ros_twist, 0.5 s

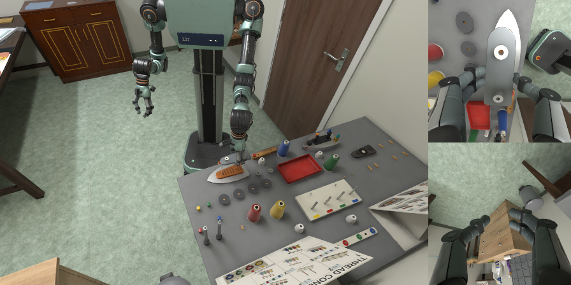R 390 -278 188, 39 -11 -91, 36 93 5, 32, tips 0 -25 145, 12 24 147, -12 24 147. L 597 221 157, 0 0 -100, -88 -47 0, 42, tips 0 30 145, 12 -29 146, -12 -30 147. Base. Camera 1189 199 942, -65 -8 -76, -12 99 0

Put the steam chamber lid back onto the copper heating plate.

right_twist: {linear: {x: 0.000, y: 0.000, z: 0.000}, angular: {x: 0.00, y: 0.00, z: 0.00}}
right_gripper: {position: 0.032}
right_thumb: {thumb_x: 0.000, thumb_y: 0.000, thumb_z: 0.000}
right_index: {index_x: 0.000, index_y: 0.000, index_z: 0.000}
right_middle: {middle_x: 0.000, middle_y: 0.000, middle_z: 0.000}
left_twist: {linear: {x: -0.014, y: -0.035, z: -0.019}, angular: {x: 0.00, y: 0.00, z: -0.01}}
left_gripper: {position: 0.027}
left_thumb: {thumb_x: 0.000, thumb_y: 0.001, thumb_z: 0.003}
left_index: {index_x: 0.000, index_y: 0.000, index_z: 0.000}
left_middle: {middle_x: 0.000, middle_y: 0.002, middle_z: -0.002}
cmd_vel: {linear: {x: 0.000, y: 0.000}, angular: {z: 0.000}}
